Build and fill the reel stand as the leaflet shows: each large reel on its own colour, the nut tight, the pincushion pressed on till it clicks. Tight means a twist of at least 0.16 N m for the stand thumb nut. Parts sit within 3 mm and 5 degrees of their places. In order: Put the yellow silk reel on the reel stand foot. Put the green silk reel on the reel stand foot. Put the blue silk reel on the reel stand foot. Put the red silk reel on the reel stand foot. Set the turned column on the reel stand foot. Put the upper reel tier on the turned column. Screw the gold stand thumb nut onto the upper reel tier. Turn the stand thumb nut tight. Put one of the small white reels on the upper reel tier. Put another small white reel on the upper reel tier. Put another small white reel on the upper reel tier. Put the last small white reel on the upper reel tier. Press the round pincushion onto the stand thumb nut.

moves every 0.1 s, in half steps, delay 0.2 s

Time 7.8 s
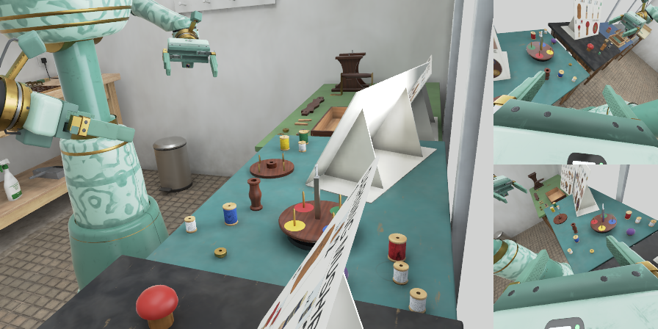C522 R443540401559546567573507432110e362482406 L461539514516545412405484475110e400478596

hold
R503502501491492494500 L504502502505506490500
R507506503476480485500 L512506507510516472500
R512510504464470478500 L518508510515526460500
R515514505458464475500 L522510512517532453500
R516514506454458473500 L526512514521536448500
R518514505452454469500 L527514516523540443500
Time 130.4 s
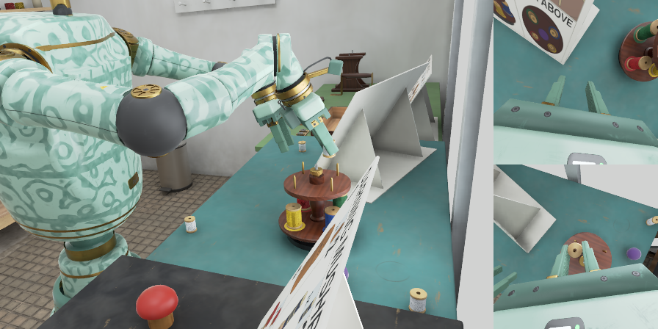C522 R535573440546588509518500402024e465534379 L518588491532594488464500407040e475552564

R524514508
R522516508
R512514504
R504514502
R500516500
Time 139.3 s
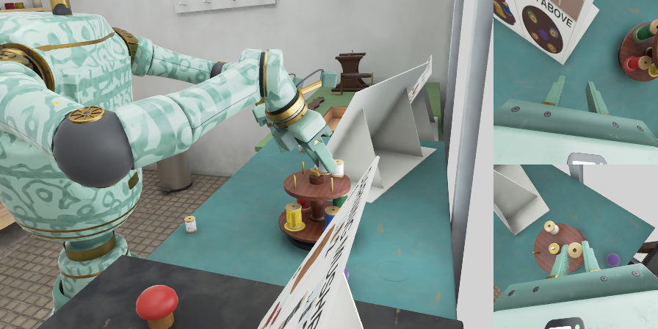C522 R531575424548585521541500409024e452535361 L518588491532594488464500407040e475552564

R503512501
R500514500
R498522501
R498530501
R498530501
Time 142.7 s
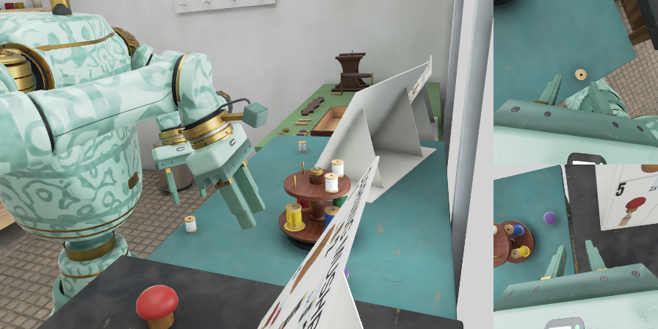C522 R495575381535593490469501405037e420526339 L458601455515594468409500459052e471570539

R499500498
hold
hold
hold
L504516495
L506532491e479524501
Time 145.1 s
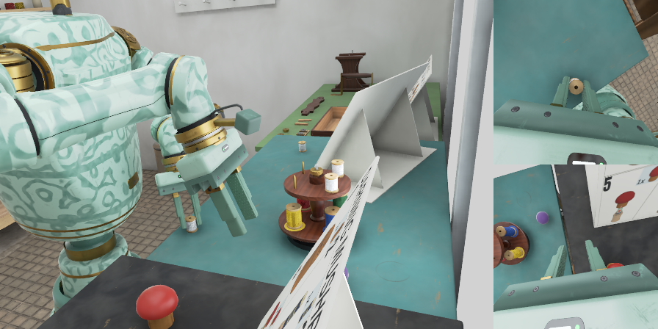C522 R492575377532594488464501407037e417525339 L458614450512594467406500466024e465577538

L564444499500478500500
L581444500500478500500e530462495
L585446500500482500500e527462497
L588446500502482499500e528458496
L588448500501478497500
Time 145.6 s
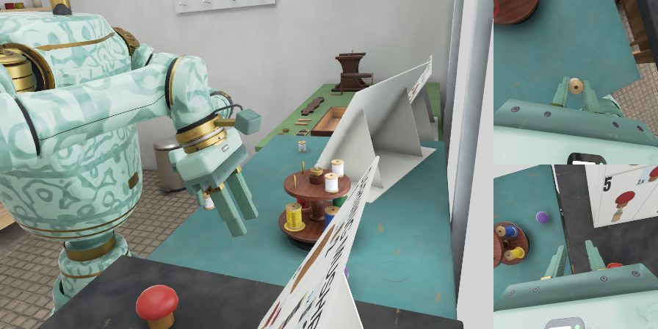C522 R492576377532594488464501407037e417525339 L472599449517593469413499452024e472568536

L588448500499478498500
L588446500500478500500
L588446500500478500500
L585448500499478498500
L585448500501480497500e515462479
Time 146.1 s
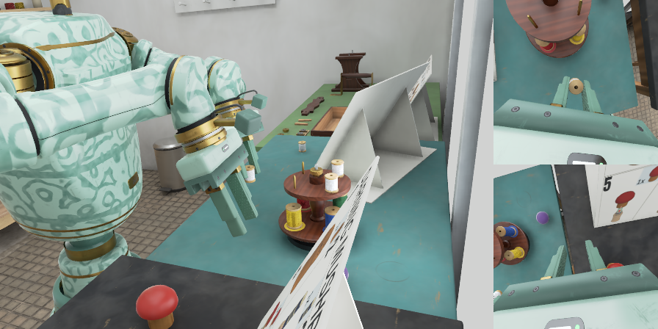C522 R492575377532594488464500407037e417525339 L494586449522594473423499437024e479556534

L584450501501482497500
L565466501499482498500
L543482501499484498500
L523492502499490498500
hold
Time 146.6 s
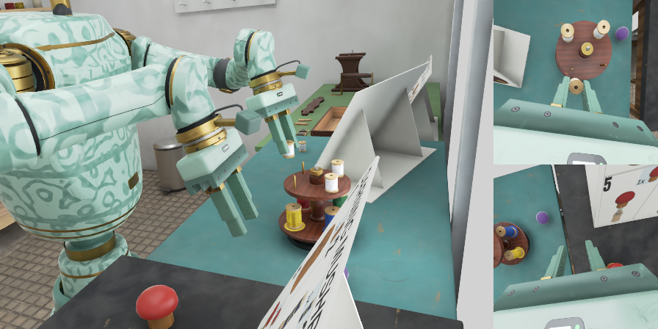C522 R492575377532594488464500407037e417525339 L516574449526594477436499424024e483545528

L500500500
hold
L502500499
L512502492
L520504487
L518508488
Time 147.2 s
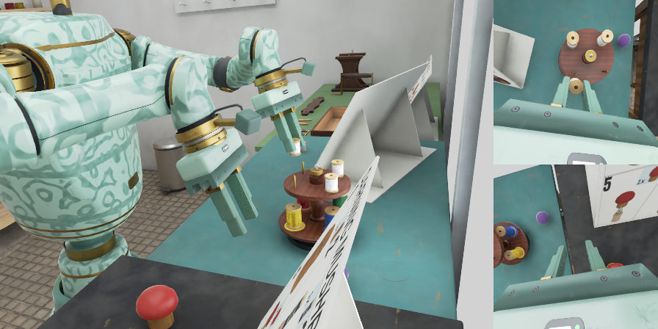C522 R492575377532594488464501407037e417525339 L519573449528593478439500421024e483544527

L510510494
L503512498
L500516500
L498524501
L498530501
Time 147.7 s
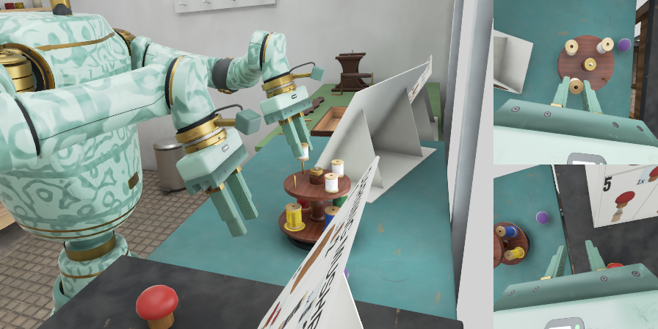C522 R492575377532594488464501407037e417525339 L523576447528593478439500421024e483545524

L498530501
L498526501
L500514500
hold
hold
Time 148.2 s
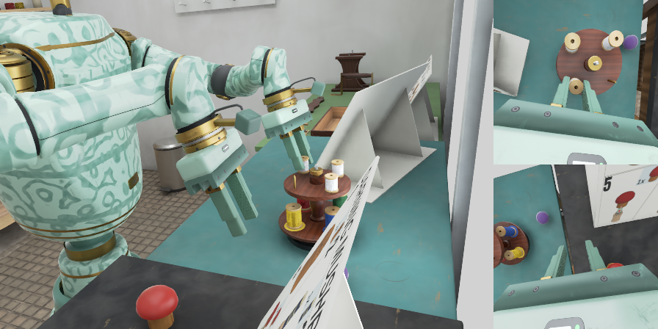C522 R492575377532594488464501407037e417525339 L523583447528593478439500421024e481549524

L497500499500500500513
hold
hold
L500498500
hold
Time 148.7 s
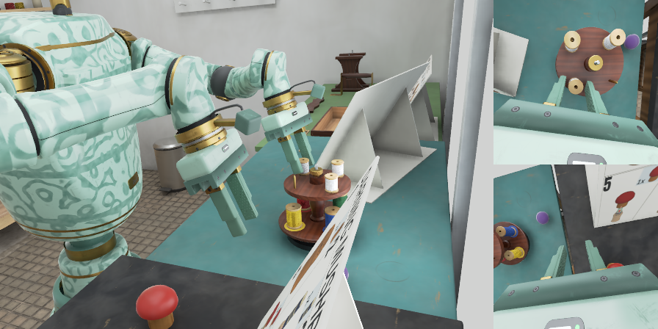C522 R492575377532594488464501407037e417525339 L523584447528593478439500421037e481550524

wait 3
L498472501500498500515
L500446507500496500500
L502442529502486499500
L505454556502476499500
L505484582500476500500
L506510601500480500500
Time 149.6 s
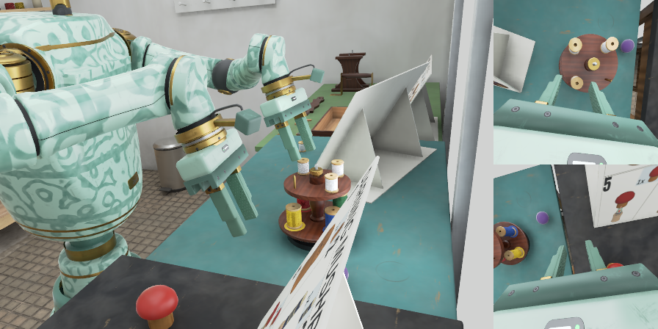C522 R492575377532594488464501407037e417525339 L523575449529593480443500418052e483545526

L505526608500480500500e485526588
L505530608500478500500
L505532608500478500500
L507530607500478500500
L505530608501478502500
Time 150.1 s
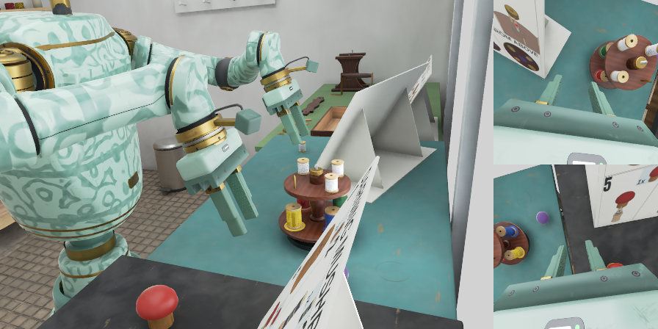C522 R492575377532594488464501407037e417525339 L525577475534593486461500408052e481547547

L504530607503480501500
L504530607502478499500
L505530608500478500500
L504530607500478500500
L506528606502480499500e454508558
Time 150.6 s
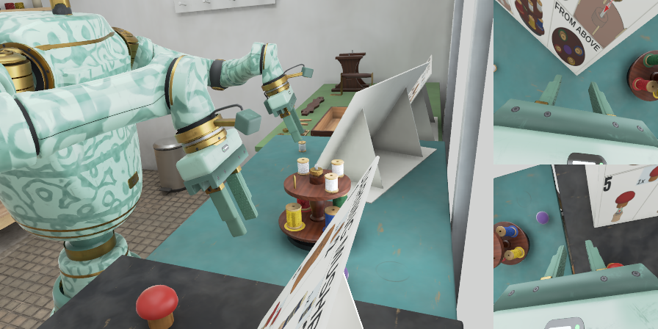C522 R492575377532594488464501407037e417525339 L527585504537593493481500402052e472551569

L506528606502480499500
L505528604500478500500
L503528605500478500500
L504530607500478500500
L506528606502480499500
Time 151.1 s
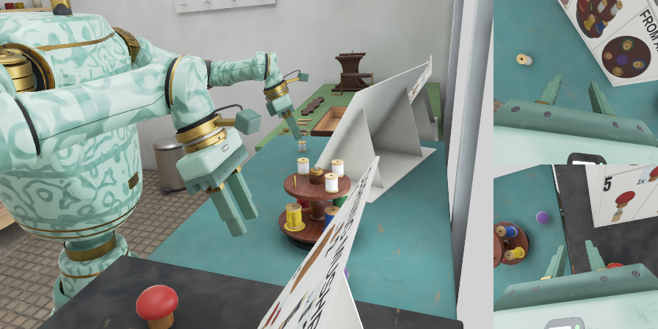C522 R492575377532594488464501407037e417525339 L529593533538593500501500400052e460551586

L506528601501482497500
L507530577499484498500
L508530550500484500500
L505520526
hold
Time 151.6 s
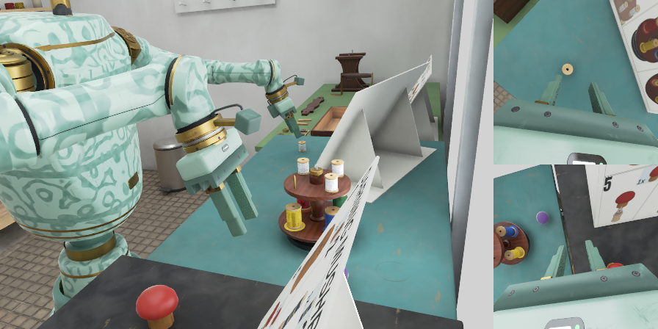C522 R492575377532594488464501407037e417525339 L531601560538592507518499402052e450549595

hold
hold
L500498500
hold
L500498500
hold
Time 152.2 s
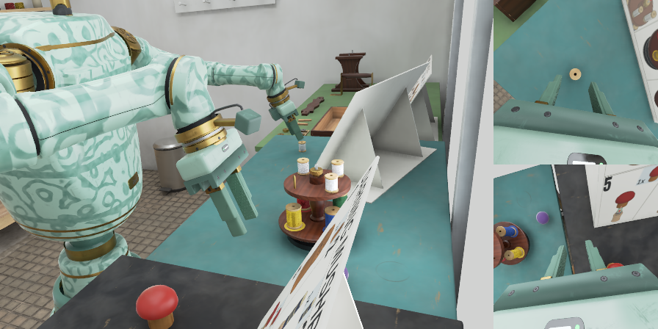C522 R492575377532594488464501407037e417525339 L532604563537592509522500403052e449550595

L500498500
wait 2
L507514503
L510532505
L513538506500498500500
L512532504
L509528503
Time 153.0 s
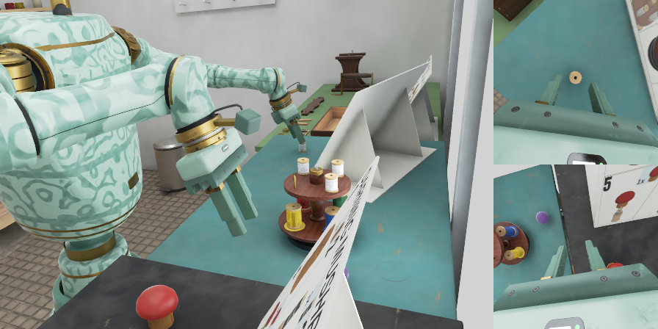C522 R492575377532594488464501407037e417525339 L534608564537593509523500403052e450551594

L509526503
L507514503
hold
hold
hold
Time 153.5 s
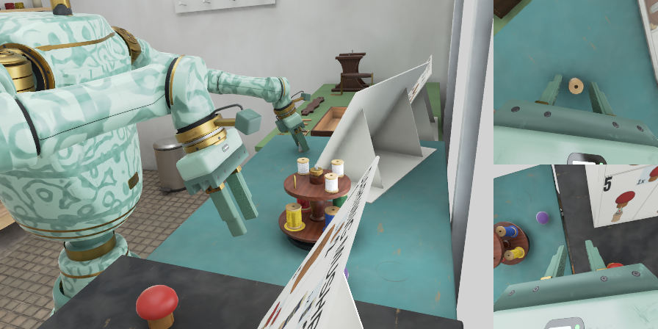C522 R492575377532594488464500407037e417525339 L536615565537592509523500403052e451555591

hold
L500500500500500500469
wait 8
L497500499
hold
hold
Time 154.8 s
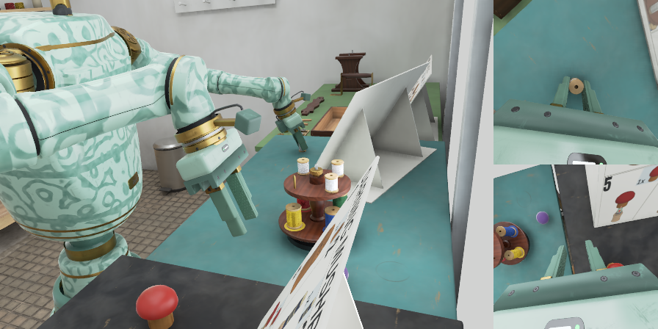C522 R492575377532594488464501407037e417525339 L536615564537592509523500403024e451555591

hold
L499474498500504500500
L498452489500506500500
L492448455500508500500
L486454419500512500500
L484460401500512500500
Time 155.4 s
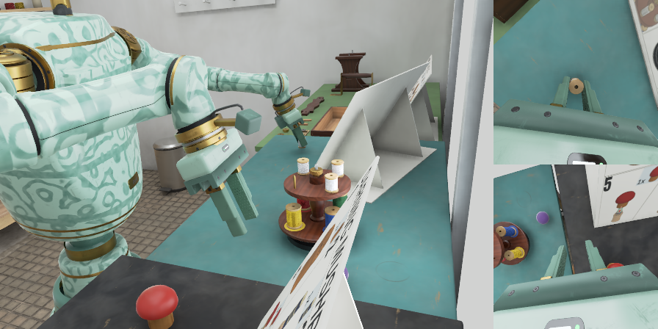C522 R492575377532594488464500407037e417525339 L536610563538592508521500402024e451553592

L483464399500510500500
L481466400500512500500
L482464398500514500500
L482466398499514503500
L483466399499512503500
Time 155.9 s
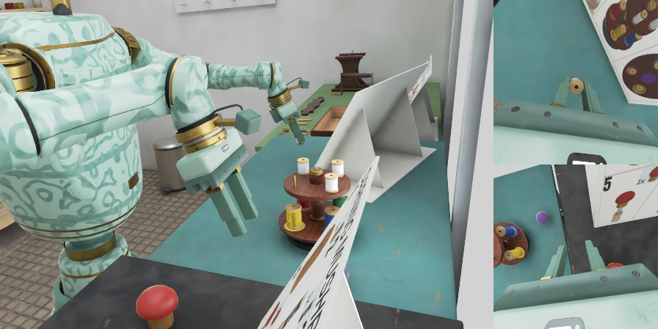C522 R492575377532594488464500407037e417525339 L532599539539592504511500401024e458553586

L483464399500512500500
L483462399500514500500
L481464400500514500500
L483466399500514500500
L482464398500514500500
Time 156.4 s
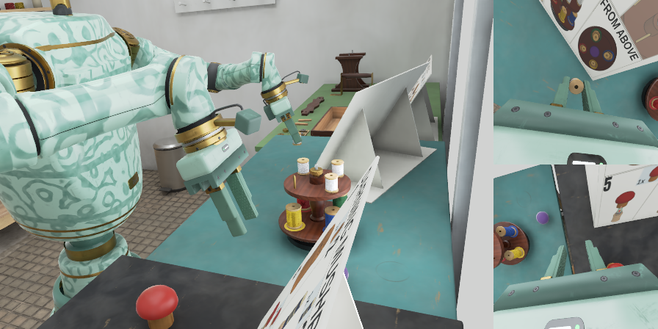C522 R492575377532594488464500407037e417525339 L527589511538592500498500400024e470553572

L483464399498512501500
L481464400497512499500e531486423
L481464400499514498500e526486419
L483464399500514500500
L482464398500514500500
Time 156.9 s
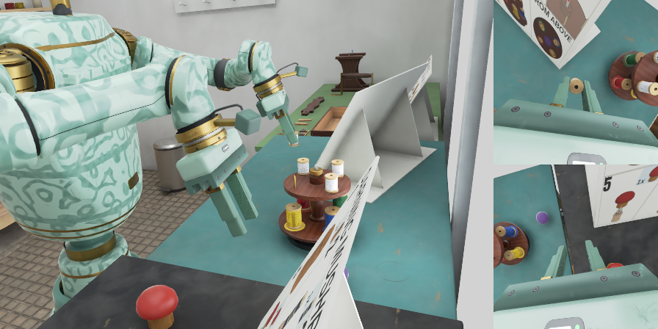C522 R492575377532594488464500407037e418526339 L522581486538593495487500401024e480549553

L481466400499512498500
L481464400497512499500
L480462399497514499500
L481466400499514498500e491480408
L483484404499514498500
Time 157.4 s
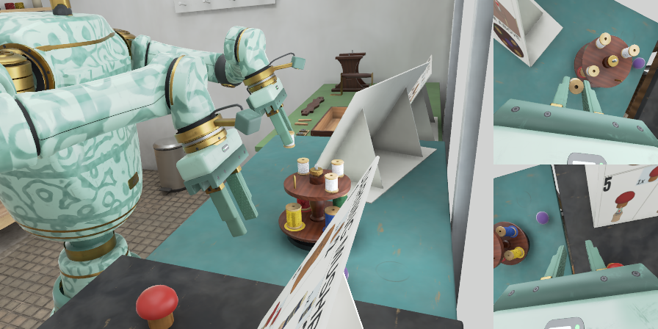C522 R492575377532594488464500407037e418526339 L517571455537593490474500404024e484541529

L484502413497516499500
L489526445497514499500
L495542482499510498500
L500532500
hold
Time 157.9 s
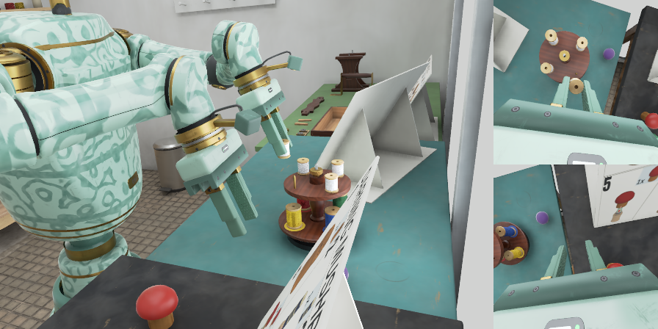C522 R492576377532594488464500407037e417525339 L512569432535593485461500408024e480539508

hold
L498500501
L501500502
L514504496
L525506491
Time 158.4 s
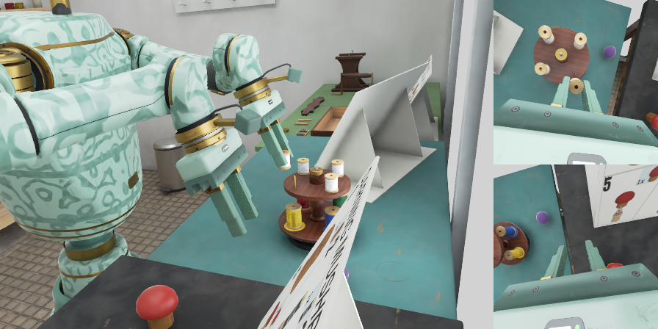C522 R492575377532594488464501407037e417525339 L512573432535592484459500409024e480542509

L521508491
L511510495
L504512500
L500516500
L498522501
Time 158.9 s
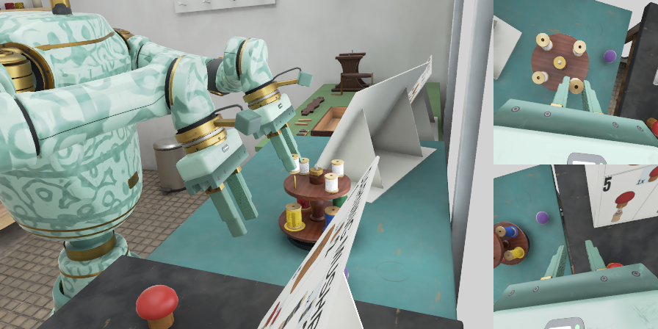C522 R492576377532594488464501407037e417525339 L516575430535592485459500409024e479542507

L498530501
L498530501
L500526500
L498514501
L498504501
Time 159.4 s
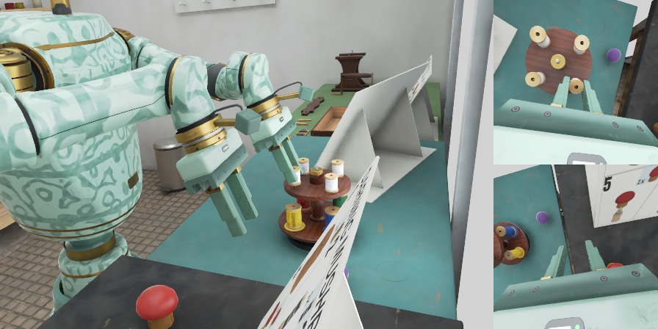C522 R492575377532594488464501407037e417525339 L516582430535592485459500409024e478546507

hold
hold
L500500500500500500513
hold
hold
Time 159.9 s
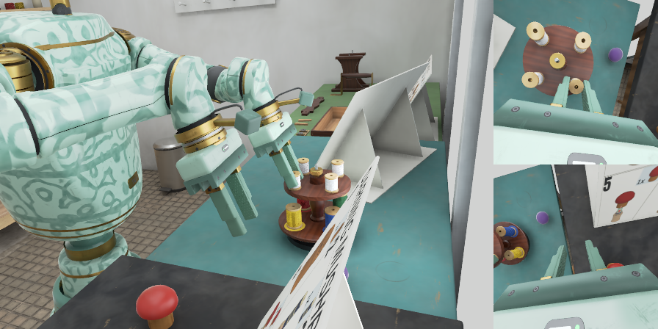C522 R492575377532594488464501407037e417525339 L516584430535592484459500409024e478547507

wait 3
R516510511499500498535 L498476501
R535524525 L498452504
R555538538499498498500 L490444518501506502500
R568548547 L479452537502512503500
R573552551499496498500 L465482560502512503500
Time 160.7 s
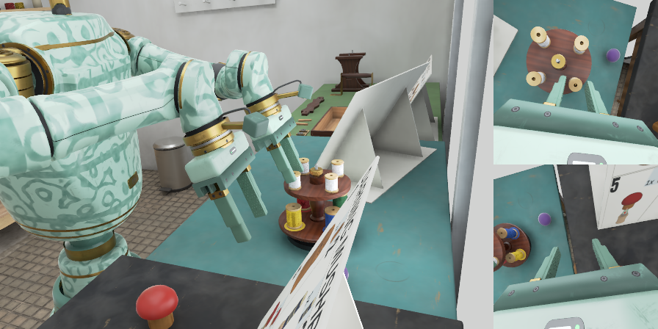C522 R496578380532594488464500407072e422527340 L516579430535592484459500409037e479544507

R576552551500496496500 L456512576501510502500
R574556548 L450528582502508503500
R566560540500498496500 L450534582502508503500
R550556522e538526537 L450536582502510503500
R530546507 L450536582502510503500
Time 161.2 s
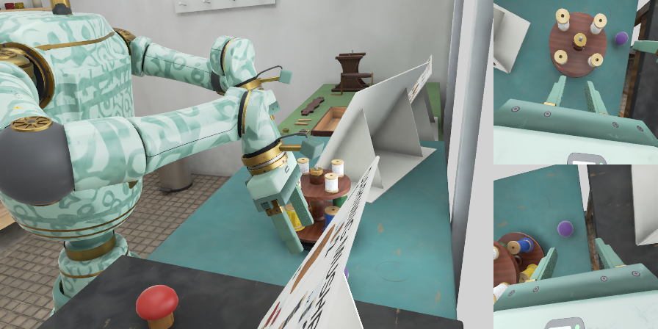C522 R516593392534593488466500406072e442535352 L507576447532593482451500413037e482547525

R513526499499498498500 L451534579503510505500e479532582
R502508499 L455530574503508505500
L464524559502506503500
R500498500501500497500 L474520541501506502500
L487512520
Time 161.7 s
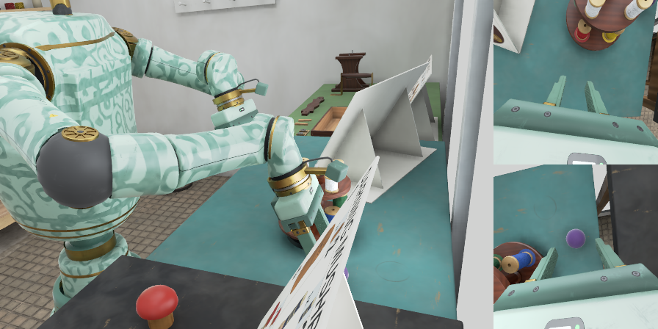C522 R523603395534593488467500405072e447540358 L496584466529594480444500417037e478555548

L495504508
L498500501
hold
R500502500
R505518497
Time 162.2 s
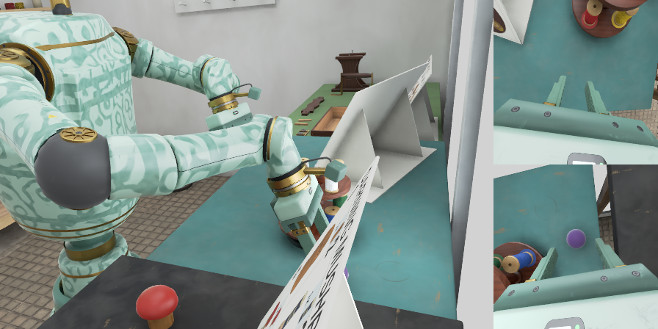C522 R523603395536593488467500405072e447540358 L492588473528594480441500419037e476557554

R511534495
R514538496
R514534496
R511534495
R509532496
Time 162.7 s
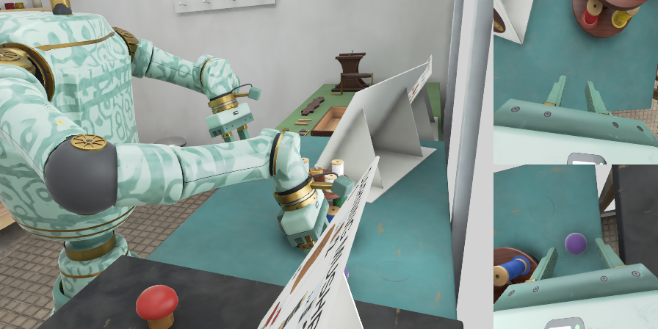C522 R526609394535593488467500405072e448543360 L492588473528594480441500419037e476557554

R506518498
hold
hold
hold
R500498500500500500464
hold
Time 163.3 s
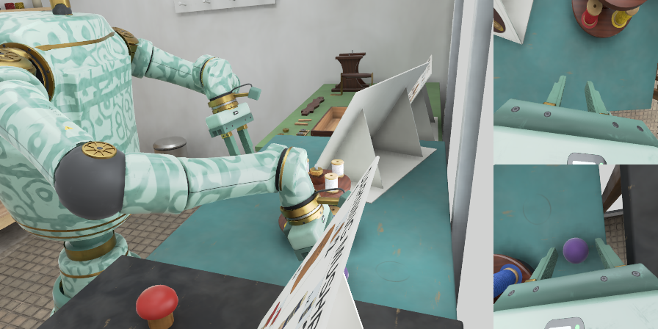C522 R528615393536593488467500405072e449546362 L492588473528594480441500419037e476557554

hold
hold
hold
R500500500500500500493
R500500500500500500504
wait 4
R498474501
R498448501500496500500
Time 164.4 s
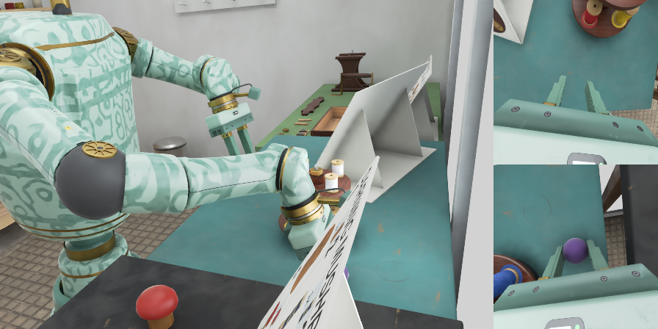C522 R528615393536593488467500405043e449546362 L491588473528594480441500419037e476557554

R500422500500490500500
R500406500500484500500
R499398506500480500500
R497400514498480501500
R493410538498478501500
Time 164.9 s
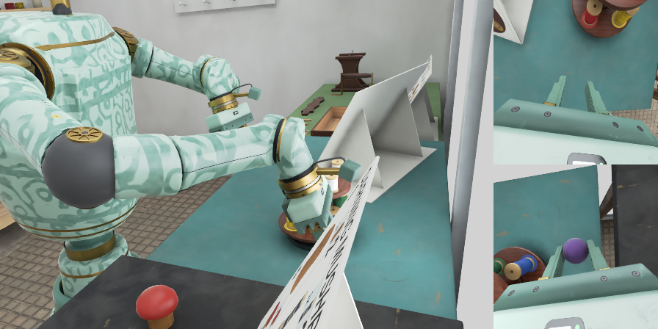C522 R528602393536593490472500404043e448539358 L492588473528594480441500419037e476557554

R490420561501478502500
R486438578501480502500
R484448589500482500500
R482456595500482500500
R482462597500482500500e534472538
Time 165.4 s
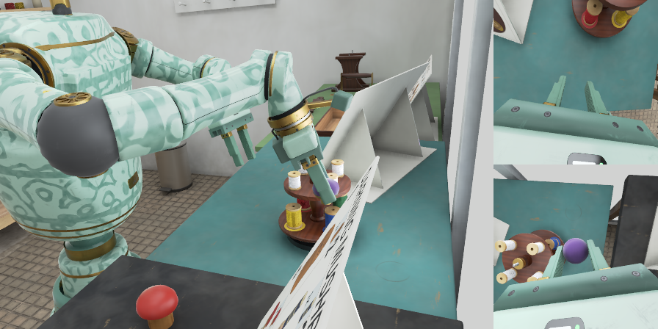C522 R526577405537593498493500400043e451530359 L491588473528594480441500419037e476557554

R482468597500482500500
R482476590500484500500
R486500564501484502500
R493522533500486500500
R498520511502492499500
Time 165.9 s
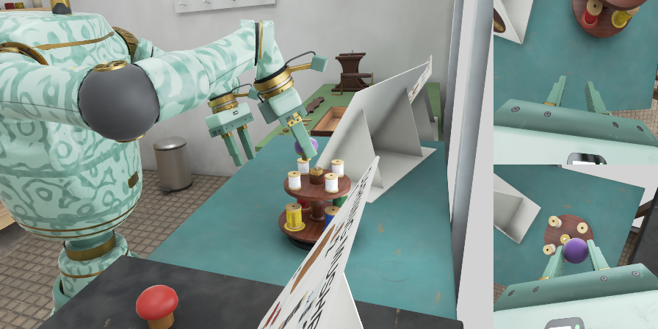C522 R522568431537593503510500400043e460524369 L491588473528594480441500419037e476557554

R498508504502496499500
L498498501
hold
R502498499
R514500500
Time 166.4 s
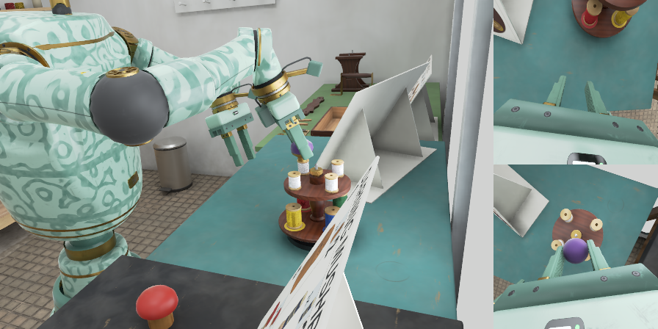C522 R521571435537593506517500401043e461527371 L492588473528594480441500419037e476557554

R527500504
R531504504
R525506503
R514508500
R504510500
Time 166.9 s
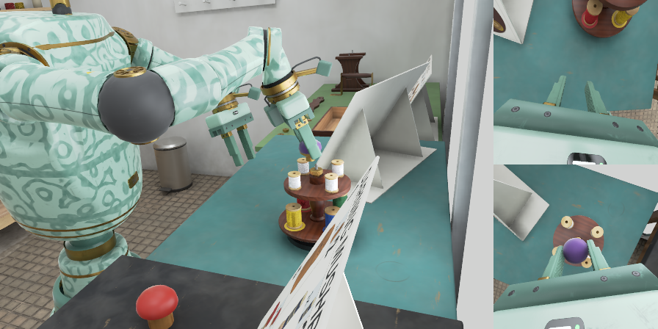C522 R526572436537593506517500401043e463527374 L492588473528594480441500419037e476557554

R500512500
R498510501
R497506499
hold
hold
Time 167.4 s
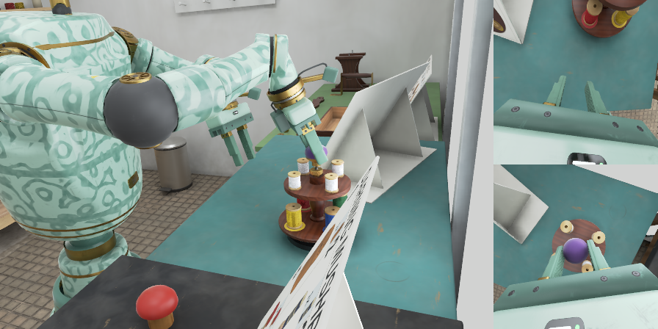C522 R528575436537593506517500401043e463529375 L491588473528594480441500419037e476557554

hold
R500504500
R500508500
R500510500
R498510501
R498516501
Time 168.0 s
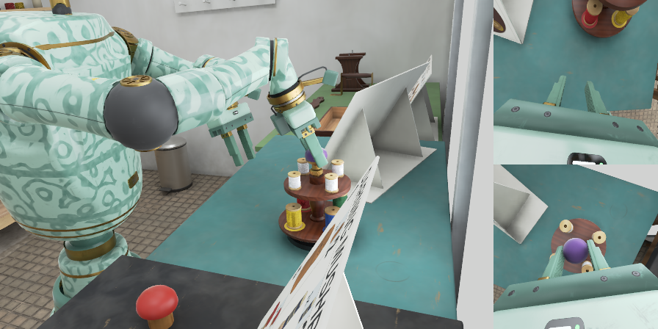C522 R528576436537593507517500401043e463530375 L491588473528594480441500419037e476557554

R500520500
R499524498
R499526498
R499528498
hold
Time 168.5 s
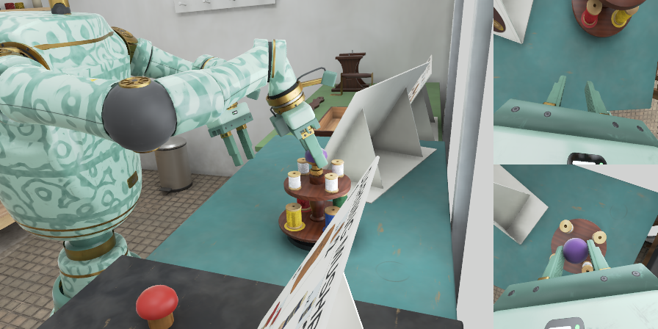C522 R528577436538592507517500401043e463531375 L491587473528594480441500419037e476557554

hold
hold
R499516498
R499508498
R499502498
R499498498
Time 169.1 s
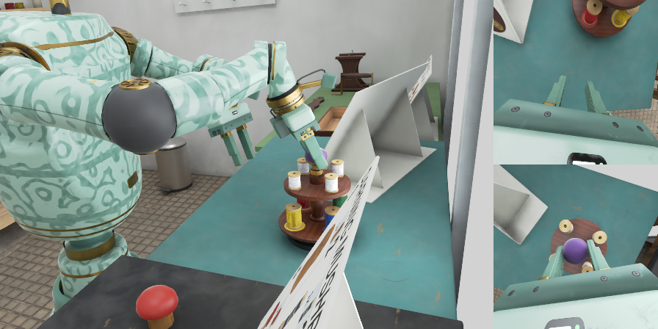C522 R528577436538592507517500401043e463531375 L491588473528594480441500419037e476557554

R499494498
R499492498
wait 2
R500494500
R499496498
R499498498
hold
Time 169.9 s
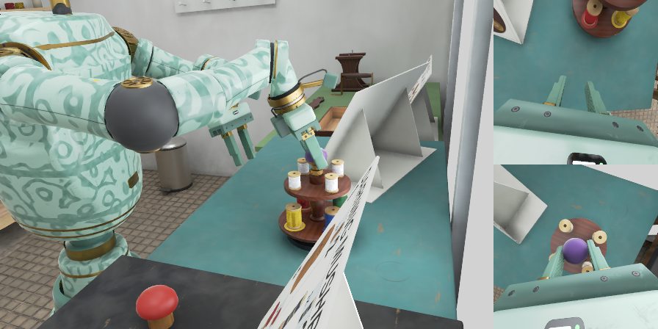C522 R528577436537593506517500401043e463531375 L492587473528594480441500419037e476557554

hold
R499498498500500500514
hold
hold
hold
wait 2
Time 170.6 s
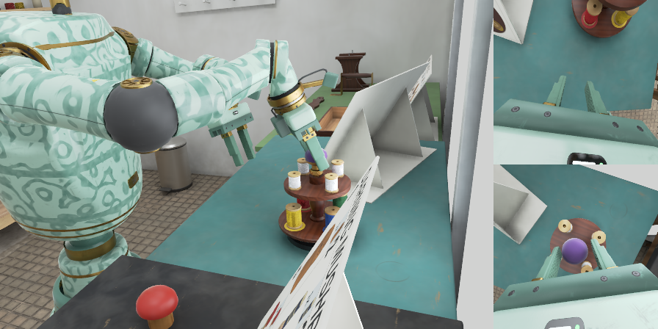C522 R528577436537593507517500401057e463530375 L491588473528594480441500419037e476557554

hold
R498480501
R498458501
R497436499
R491428494
R468438480
R445460462
